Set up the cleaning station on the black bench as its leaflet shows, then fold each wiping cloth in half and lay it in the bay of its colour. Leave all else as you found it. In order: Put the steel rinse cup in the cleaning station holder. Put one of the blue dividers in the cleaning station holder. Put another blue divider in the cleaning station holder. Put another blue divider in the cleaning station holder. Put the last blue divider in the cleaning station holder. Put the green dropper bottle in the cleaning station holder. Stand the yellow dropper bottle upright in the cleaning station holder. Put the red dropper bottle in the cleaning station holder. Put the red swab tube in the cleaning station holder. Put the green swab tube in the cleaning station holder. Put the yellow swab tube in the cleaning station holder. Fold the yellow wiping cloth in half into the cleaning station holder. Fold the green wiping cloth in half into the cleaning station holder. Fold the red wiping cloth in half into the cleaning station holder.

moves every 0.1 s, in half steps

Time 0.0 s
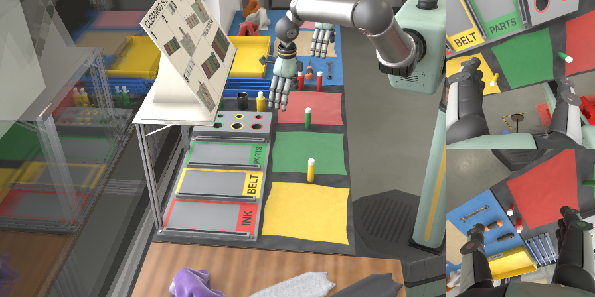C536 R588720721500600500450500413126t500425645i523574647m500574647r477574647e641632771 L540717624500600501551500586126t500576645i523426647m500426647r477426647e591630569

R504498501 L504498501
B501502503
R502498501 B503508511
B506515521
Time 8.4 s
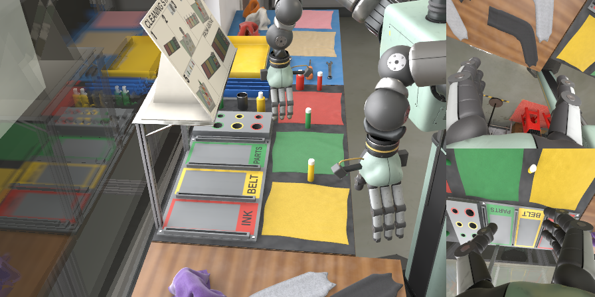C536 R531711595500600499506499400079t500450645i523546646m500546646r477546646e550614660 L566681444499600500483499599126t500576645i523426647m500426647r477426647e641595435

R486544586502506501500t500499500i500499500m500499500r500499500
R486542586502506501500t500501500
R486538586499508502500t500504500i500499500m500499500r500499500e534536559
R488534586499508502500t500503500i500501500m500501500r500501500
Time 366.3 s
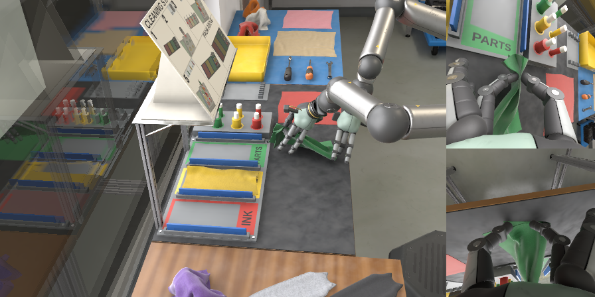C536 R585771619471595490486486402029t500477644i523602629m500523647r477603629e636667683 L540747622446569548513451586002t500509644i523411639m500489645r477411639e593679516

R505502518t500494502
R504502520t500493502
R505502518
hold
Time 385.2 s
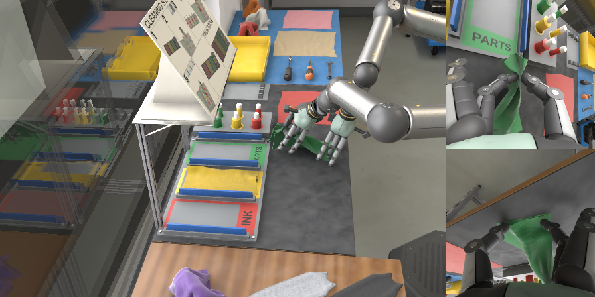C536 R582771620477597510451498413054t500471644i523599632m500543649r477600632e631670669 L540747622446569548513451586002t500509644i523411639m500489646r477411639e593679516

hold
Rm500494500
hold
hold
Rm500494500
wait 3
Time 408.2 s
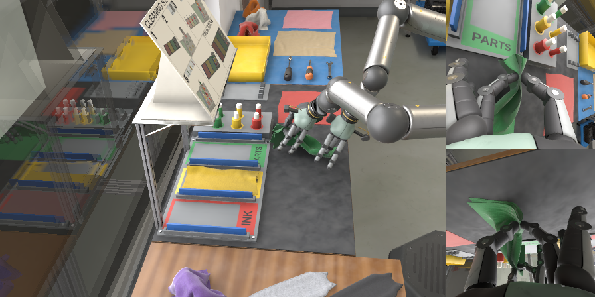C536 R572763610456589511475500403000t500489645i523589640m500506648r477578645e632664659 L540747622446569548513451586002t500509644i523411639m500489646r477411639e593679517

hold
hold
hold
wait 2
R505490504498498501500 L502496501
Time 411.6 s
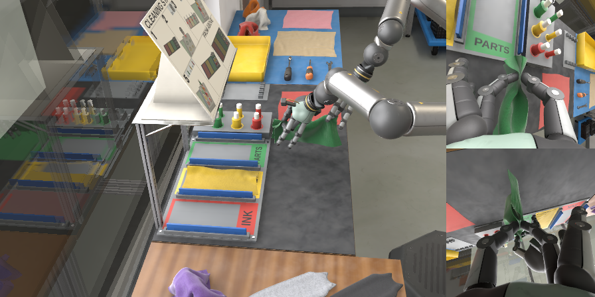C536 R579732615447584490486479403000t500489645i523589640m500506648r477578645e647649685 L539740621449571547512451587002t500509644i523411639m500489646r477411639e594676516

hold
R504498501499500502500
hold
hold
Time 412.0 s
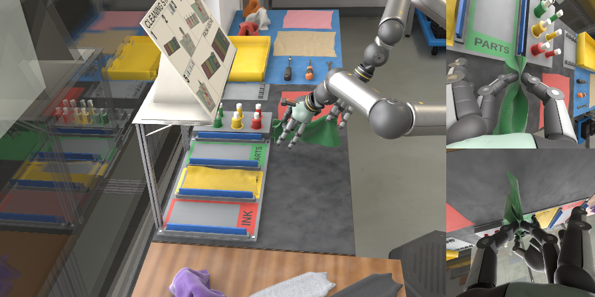C536 R579732615446584490486479403000t500489645i523589640m500506648r477578645e647649685 L539740621449571547512451587002t500509644i523411639m500489646r477411639e594676516

hold
hold
B506503500
B515509500
B526516500
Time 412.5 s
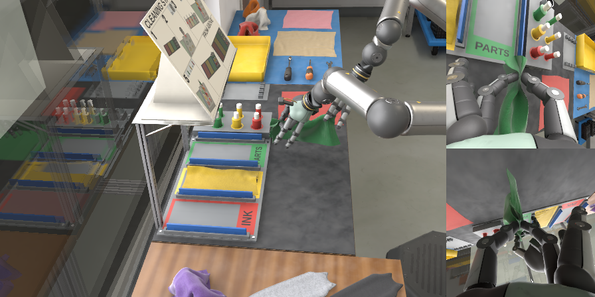C536 R575732614446583490486479403000t500489645i523589640m500506648r477578645e643649685 L535739621448571547513452587002t500509644i523411639m500489646r477411639e591676515

B535522500
B543527500
B547529500
B549530500
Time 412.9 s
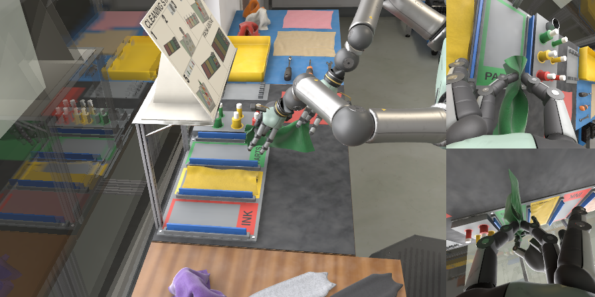C536 R551733609446584490486479403000t500489645i523589640m500506648r477578645e623649680 L511740615449572547512451587002t500509644i523411639m500489646r477411639e571676511

B550530500
B547529500
B542526500
B535522500
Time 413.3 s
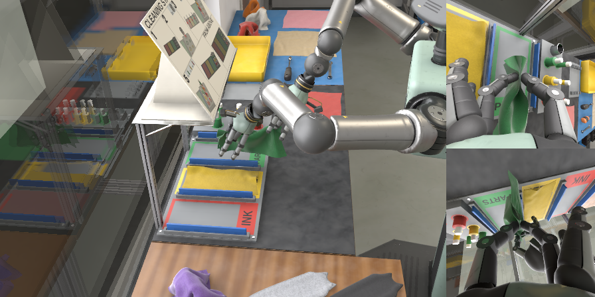C536 R528733604446584490486479403000t500489645i523589640m500506648r477578645e599649675 L488741610449572547512451587002t500509644i523411639m500489646r477411639e547676505

B527516500
B516510500
hold
hold
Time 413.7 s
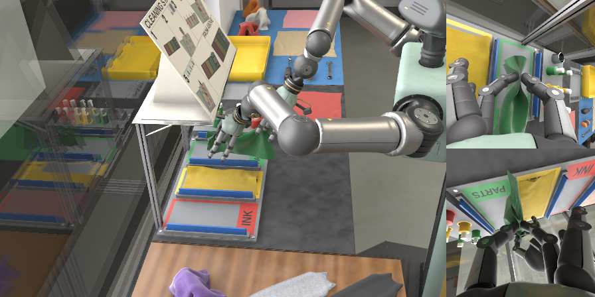C536 R522733602446584490486479403000t500489645i523589640m500506648r477578645e590649673 L482740608449572548512451587002t500509644i523411639m500489646r477411639e538676503

hold
hold
hold
hold
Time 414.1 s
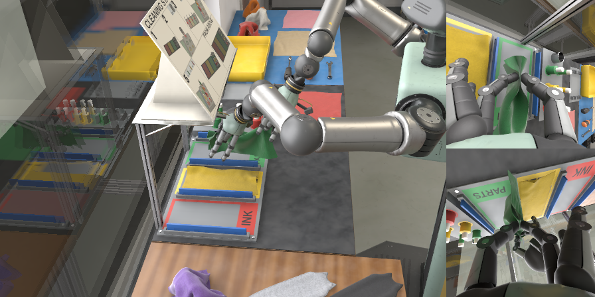C536 R522733602446584490486479403000t500489645i523589640m500506648r477578645e590649673 L482740608449572547512451587002t500509644i523411639m500489646r477411639e538676503

hold
hold
hold
hold
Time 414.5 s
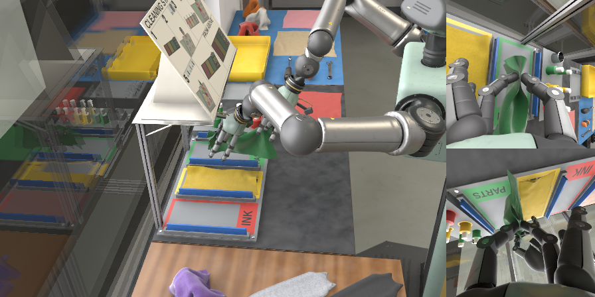C536 R522732602446584490486479403000t500489645i523589640m500506648r477578645e590649672 L482740608449571547512451587002t500509644i523411639m500489646r477411639e538676503

hold
hold
hold
hold
R498498493 L498498493
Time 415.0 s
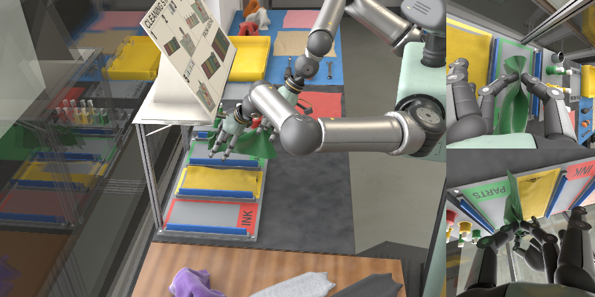C536 R522732602446584490486479403000t500489645i523589640m500506648r477578645e590649672 L482740608449571547512451587002t500509644i523411639m500489646r477411639e538676503

R490498484 L490498484
R484496478 L481500473
R479496473 L477500466
R478496470 L475500465499498502500
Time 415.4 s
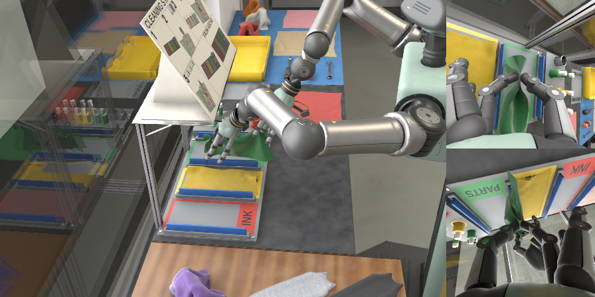C536 R518732598446584490486479403000t500489645i523589640m500506648r477578645e588650668 L478740603449571547512451587002t500509644i523411639m500489646r477411639e539677499

R478496470 L475500467
R476498476 L473502473
R474500482500498500500 L473504479499500502500
R474506490 L471510487
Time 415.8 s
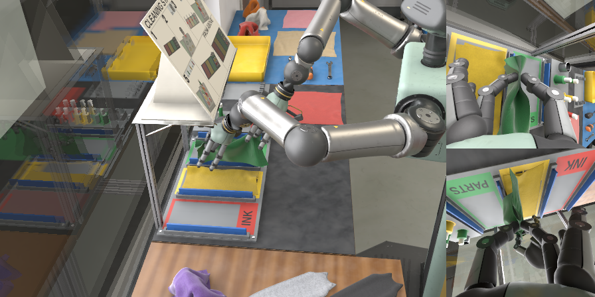C536 R513732592446584490486480403000t500489645i523589640m500506648r477578645e585651661 L472741597447571547512452587002t500509644i523411639m500489646r477411639e540679496

R471510498 L470512495501498502500
R475514507 L475514505499498502500
R481516515e493512502 L482518511497500503500
R491520522e496510511 L490516520495500503500
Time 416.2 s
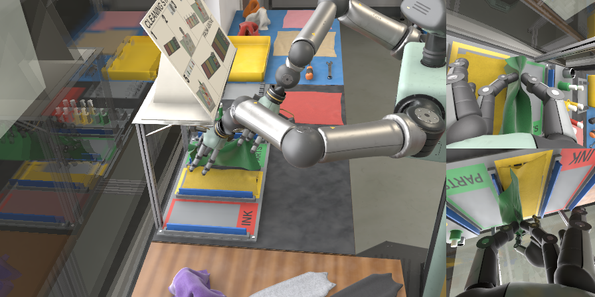C536 R506736593447584490486480403000t500489645i523589640m500506648r477578645e583654660 L465745597446571546512452587002t500509644i523411639m500489646r477411639e539681498

R499522529e497514522 L497516524494500500500
R504522535e500516527 L502516528492500500500
R506522535e502514528 L506516529492500500500
R506518529 L506510523494500500500
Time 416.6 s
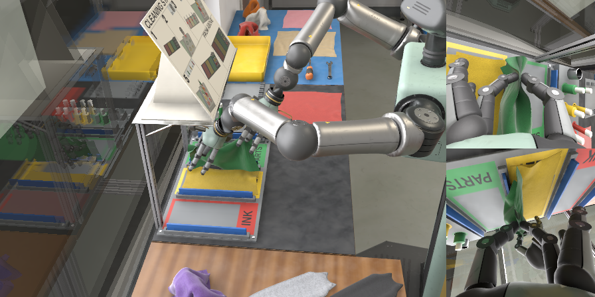C536 R506741600446584490486480403000t500489645i523589640m500506648r477578645e583656666 L465749603446573542512457590002t500509644i523411639m500489646r477411639e536681506

R507512519 L506506514496500501500
L505502506
hold
R502498501
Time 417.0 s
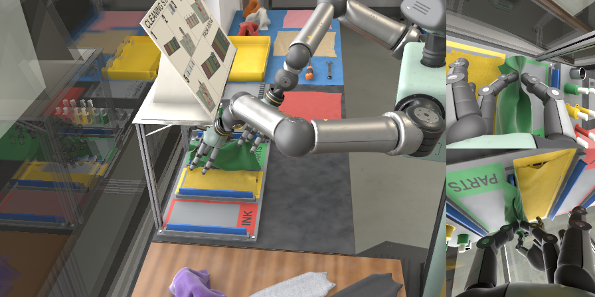C536 R507743602446584490487480403000t500489645i523589640m500506648r477578645e583657668 L465750604446574541512459590002t500509644i523411639m500489646r477411639e535681508

hold
L503498503
hold
R504498501
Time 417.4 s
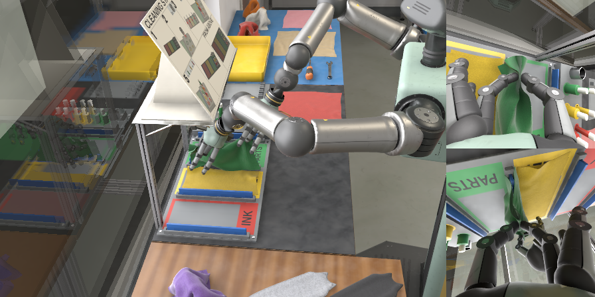C536 R507743602446584490486480403000t500489645i523589640m500506648r477578645e583657668 L465750605446574541512459590002t500509644i523411639m500489646r477411639e535681509

hold
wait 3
R507490498 L504490499
R510480495 L509484497502502501500
R515470492 L516476495504502499500
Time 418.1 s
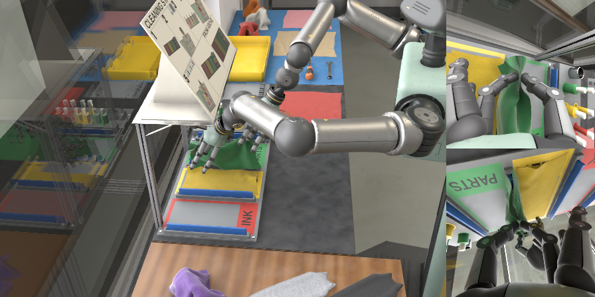C536 R508741601446584490487480403000t500489645i523589640m500506648r477578645e584656667 L466749604446573542513458590002t500509644i523411639m500489646r477411639e536680507

R517466491498500499500 L519472493504500499500
R518466489 L517470491504500499500
R515468486 L516474488
R513472477 L514478481504500499500
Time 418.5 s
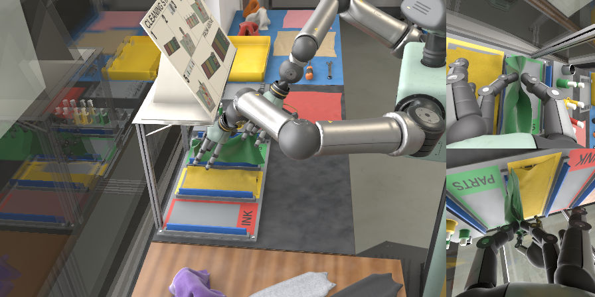C536 R511734598447584489487479403000t500489645i523589640m500506648r477578645e585653667 L469743602447573544513456589002t500509644i523411639m500489646r477411639e537679502

R511476472 L511482476504500499500e510496474
R507482469 L509484471504500499500e513492473
R505484464 L507486469e514498469
R505490464 L506492466502500499500
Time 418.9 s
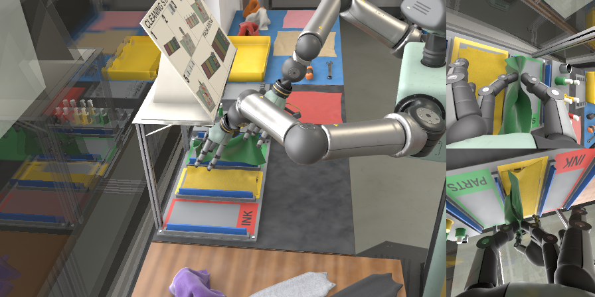C536 R512730591447584489487479403000t500489645i523589640m500506648r477578645e585650661 L471740596447571546513453587002t500509644i523411639m500489646r477411639e541678495

R501492463e495494461 L500494465
R499494462 L499496462
R499496462 L499496464
R501498471 L498496472
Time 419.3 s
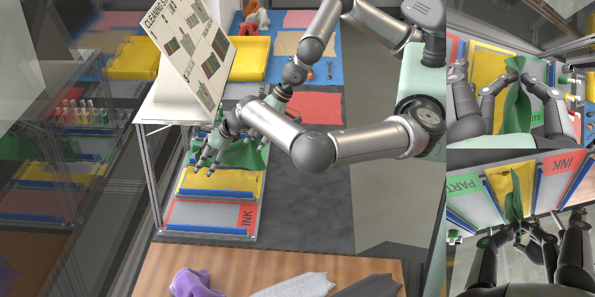C536 R511729582447584489486479403000t500489645i523589640m500506648r477578645e584649653 L471739587448571547512452587002t500509644i523411639m500489646r477411639e544679488

R501498484 L500498481
R502498492 L502498492
R502498499
hold
